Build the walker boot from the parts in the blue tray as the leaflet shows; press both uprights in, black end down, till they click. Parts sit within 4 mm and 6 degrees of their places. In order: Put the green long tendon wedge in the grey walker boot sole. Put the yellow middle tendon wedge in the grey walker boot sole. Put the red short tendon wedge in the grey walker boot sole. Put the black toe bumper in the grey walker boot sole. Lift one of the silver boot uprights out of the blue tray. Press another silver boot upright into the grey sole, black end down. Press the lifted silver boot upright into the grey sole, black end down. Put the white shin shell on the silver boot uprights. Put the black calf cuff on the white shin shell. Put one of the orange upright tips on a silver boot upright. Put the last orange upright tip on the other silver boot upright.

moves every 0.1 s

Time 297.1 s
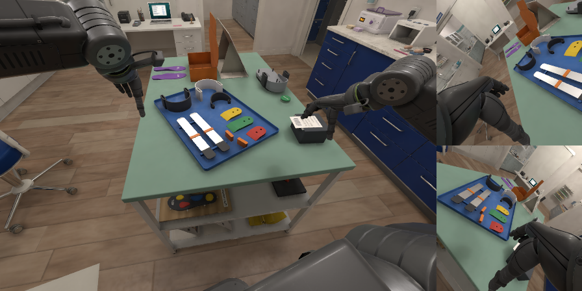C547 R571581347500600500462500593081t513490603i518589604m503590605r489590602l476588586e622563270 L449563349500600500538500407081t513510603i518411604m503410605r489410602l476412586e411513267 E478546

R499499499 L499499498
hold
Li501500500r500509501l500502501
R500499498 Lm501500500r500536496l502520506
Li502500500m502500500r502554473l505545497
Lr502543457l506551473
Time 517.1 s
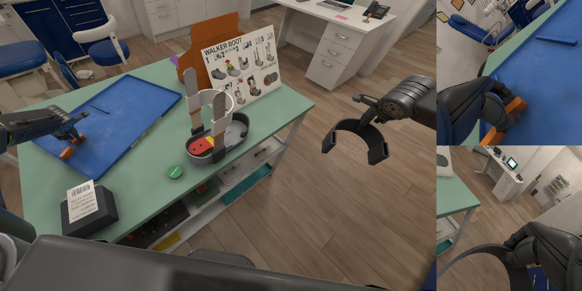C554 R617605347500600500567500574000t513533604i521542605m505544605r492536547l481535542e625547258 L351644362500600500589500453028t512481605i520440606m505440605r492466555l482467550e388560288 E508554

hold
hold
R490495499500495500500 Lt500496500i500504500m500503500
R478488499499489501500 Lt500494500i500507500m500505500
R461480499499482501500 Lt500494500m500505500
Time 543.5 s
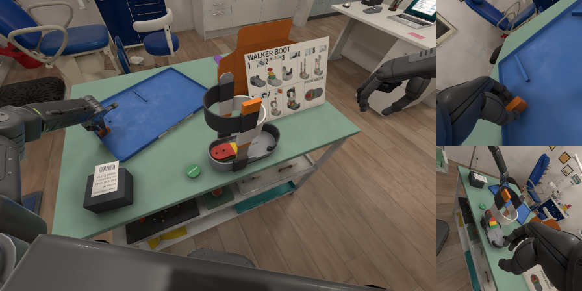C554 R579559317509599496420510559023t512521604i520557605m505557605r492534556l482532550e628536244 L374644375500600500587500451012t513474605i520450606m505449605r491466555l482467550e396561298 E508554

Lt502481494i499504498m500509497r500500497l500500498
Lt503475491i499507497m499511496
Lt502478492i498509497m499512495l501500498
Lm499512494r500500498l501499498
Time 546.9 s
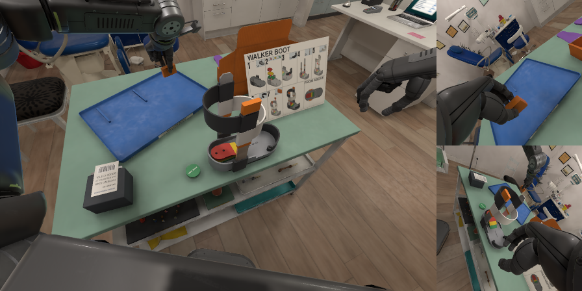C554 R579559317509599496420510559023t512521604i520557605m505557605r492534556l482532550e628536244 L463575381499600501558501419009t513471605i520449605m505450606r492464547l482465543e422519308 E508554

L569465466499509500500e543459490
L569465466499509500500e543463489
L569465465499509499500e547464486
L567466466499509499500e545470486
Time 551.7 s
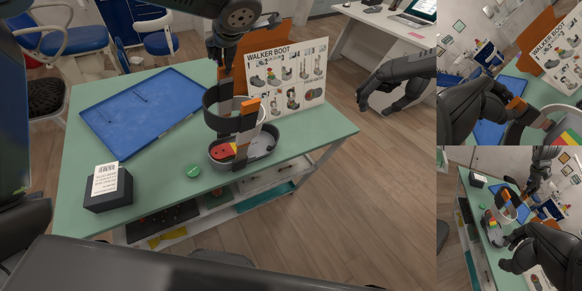C554 R579559317509599496420510559023t512521604i520557605m505557605r492534556l482532550e627536245 L505565361503600500529499404009t513472605i520450605m504451605r492464547l482465543e445502303 E508554

L498513499e504503503
L499510499
hold
hold
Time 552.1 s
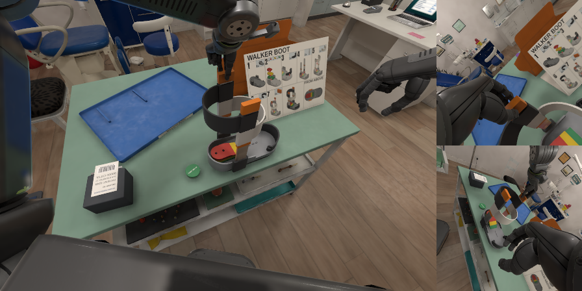C554 R579559317509599496420510559023t512521604i520557605m505557605r492534556l482532550e627536245 L505568361503600500529499404009t513472605i520450605m504451605r492464547l482465543e446503304 E508554

hold
hold
L498501499t499489496i499505498m500506497
L498500499t500499500i500500501m500500501
Lt500501500i500499500m500499500
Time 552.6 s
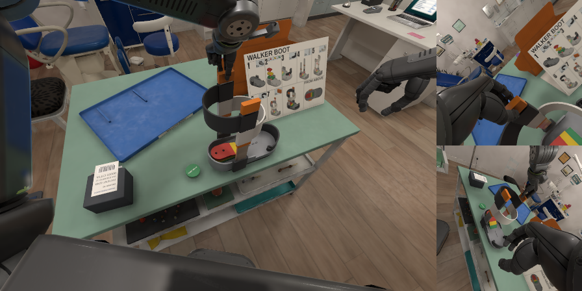C554 R579559317509599496420510559023t512521604i520557605m505557605r492534556l482532550e627536245 L505568361503600500529499404011t513473605i520449606m504451605r492464547l482465543e446503304 E508554

Lt500501500i500498500m500498500
L499499499t500501499i500498499m500498499
L499499499t500502500i500497500m500497500
Lt500508499i500493500m500492500r500500502l500501503
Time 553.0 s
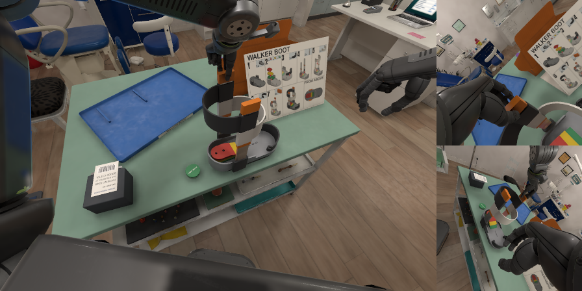C554 R579559317509599496420510559023t512521604i520557605m505557605r492534556l482532550e627536244 L505568361503600500529499404016t513475605i520446605m504448605r492464547l482465543e446503304 E508554

L499497499m501493501r500501503
L498487499t500504500i500496500r500502506l501502505
L496477497m501498500l500500503
L484472488r500500503l500500502
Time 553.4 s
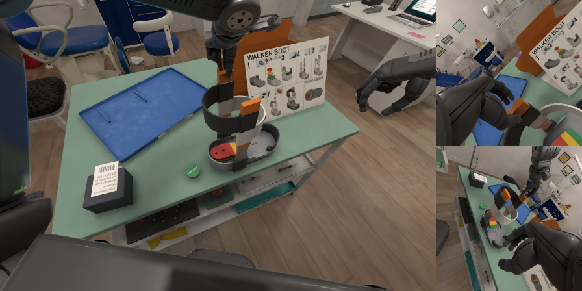C554 R579559317509599496420510559023t512521604i520557605m505557605r492534556l482532550e627536244 L505564361503600500529499404027t513481605i520441605m505441605r492466553l482466547e445502303 E508554

L470472476r500500502l500500501e469483481
L453478463r500500502l500500501e452482473
L442483454l500500501e440484467
L437487450e436491464
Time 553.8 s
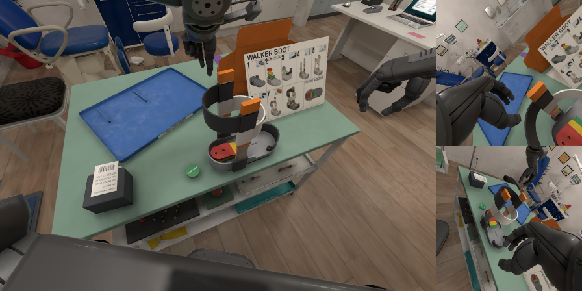C554 R579559317509599496420510559023t512521604i520557605m505557605r492534556l482532550e627536244 L491557350503600501529500404027t513481605i520441605m505441605r492466555l481466549e432496295 E508554

L439489451r500500501l501501502e437497463
L450492459e448502468
L462495469e461504476
L477497481
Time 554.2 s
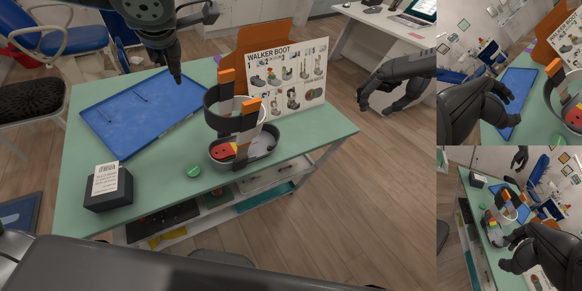C554 R579559317509599496420510559023t512521604i520557605m505557605r492534556l482532550e628536245 L476555338503600501529500404027t513481605i520441605m505441605r492466556l482467550e414496285 E508554

hold
hold
L498500497
hold
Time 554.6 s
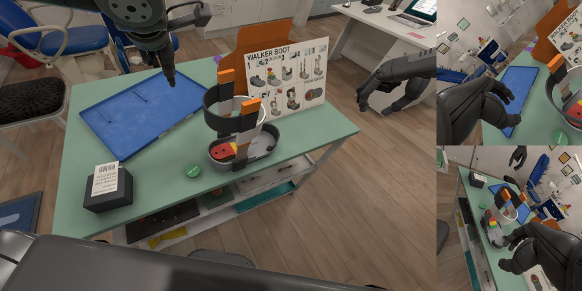C554 R579559317509599496420510559023t512521604i520557605m505557605r492534556l482532550e627536245 L474555336503600500529499404027t513481605i520441605m505441605r492466556l482467550e411496283 E508554

hold
hold
hold
hold
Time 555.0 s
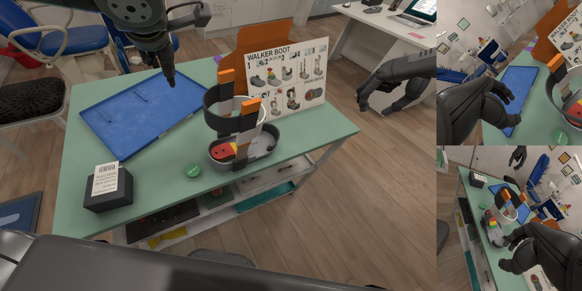C554 R579559317509599496420510559023t512521604i520557605m505557605r492534556l482532550e628536245 L474555336503600500529499404027t513481605i520441605m505441605r492466556l482467550e411496283 E508554

hold
hold
hold
hold
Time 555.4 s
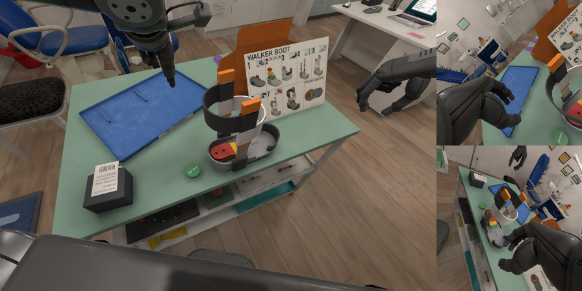C554 R579559317509599496420510559023t512521604i520557605m505557605r492534556l482532550e628536245 L474555336503600500529499404027t513481605i520441605m505441605r492466556l482467550e411496283 E508554

done
